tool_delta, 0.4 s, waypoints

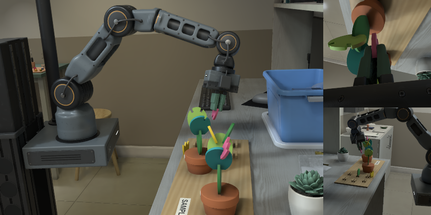R 150 300 1024, -22 95 -22, 97 25 8, 6. Base. Camera 498, -1 28 96, 100 5 0

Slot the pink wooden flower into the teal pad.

R419470479507511484494
